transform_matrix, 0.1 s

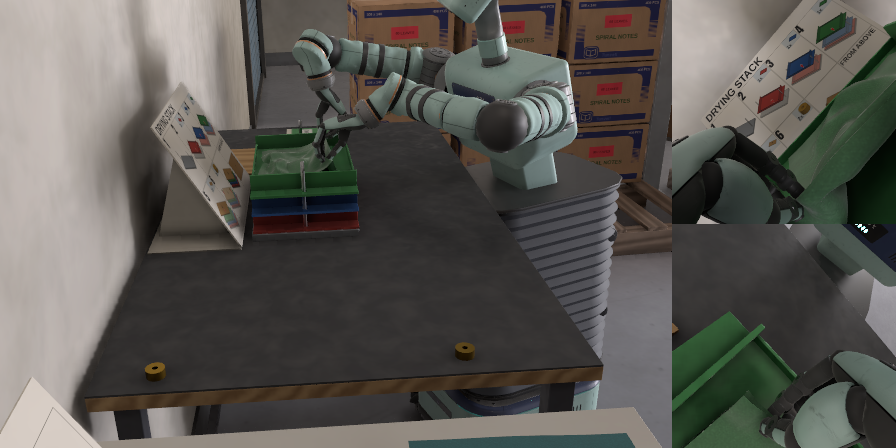R 508 -95 967, 39 -14 -91, -86 31 -41, 0, tips 16 35 103, 16 49 105, 4 43 103. L 567 67 966, 32 -11 -94, -89 32 -34, 0, tips 9 -34 104, 18 -44 105, 1 -45 105. Base. Camera 1120 1454 1444, -35 -85 -39, -92 39 -3
right matrix: -0.337 -0.857 0.390 0.508 -0.942 0.308 -0.137 -0.095 -0.003 -0.413 -0.911 0.967; gripper: 0.000; thumb: 0.016 0.035 0.103; index: 0.016 0.049 0.105; middle: 0.004 0.043 0.103
left matrix: -0.338 -0.885 0.320 0.567 -0.941 0.318 -0.114 0.067 -0.001 -0.340 -0.940 0.966; gripper: 0.000; thumb: 0.009 -0.034 0.104; index: 0.018 -0.044 0.105; middle: 0.001 -0.045 0.105
base: 0.000 0.000 0.000

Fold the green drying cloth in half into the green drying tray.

right matrix: -0.337 -0.872 0.355 0.498 -0.941 0.312 -0.127 -0.092 0.000 -0.377 -0.926 0.956; thumb: 0.017 0.062 0.088; index: 0.017 0.027 0.095; middle: 0.004 0.037 0.100
left matrix: -0.338 -0.886 0.318 0.557 -0.941 0.319 -0.113 0.071 -0.001 -0.337 -0.941 0.956; thumb: 0.017 -0.065 0.087; index: 0.015 -0.023 0.094; middle: 0.004 -0.035 0.100
